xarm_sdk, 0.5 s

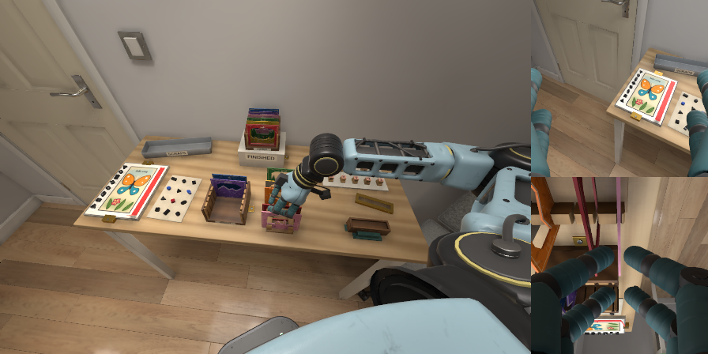R 389 -186 944, 20 35 -92, -87 50 0, 6, tips 19 -12 131, 19 11 131, -19 12 131, -19 -11 131. L 413 403 1244, 93 -4 -36, -4 -100 1, 112, tips 19 66 131, 19 -66 131, -19 -66 131, -19 66 131. Base. Head -24 49. Camera 123 -31 1420, 60 -27 -75, -41 -91 0
right.set_servo_cartesian([388.5, -186.4, 944.0, 179.8, 23.6, -119.9])
right.set_gripper_position(49)
right.move_thumb(18.6, -11.5, 131.2)
right.move_index(18.6, 11.1, 131.1)
right.move_middle(-18.6, 11.6, 130.8)
right.move_ring(-18.6, -11.2, 130.8)
left.set_servo_cartesian([413.0, 403.3, 1243.8, 178.4, -68.9, -0.9])
left.set_gripper_position(850)
left.move_thumb(18.6, 66.1, 131.0)
left.move_index(18.6, -66.1, 131.0)
left.move_middle(-18.6, -66.1, 131.0)
left.move_ring(-18.6, 66.2, 131.0)
base.move(0.0, 0.0, 0.0)
head.move(-23.9, 48.9)

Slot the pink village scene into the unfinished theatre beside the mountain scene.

right.set_servo_cartesian([389.4, -185.1, 925.5, 179.8, 23.6, -119.9])
right.move_thumb(18.6, -11.0, 131.2)
right.move_index(18.6, 11.1, 131.0)
right.move_middle(-18.6, 11.7, 130.7)
right.move_ring(-18.6, -11.3, 130.7)
left.set_servo_cartesian([413.0, 403.3, 1243.8, 178.4, -69.0, -0.9])
base.move(-0.2, -0.2, 0.0)
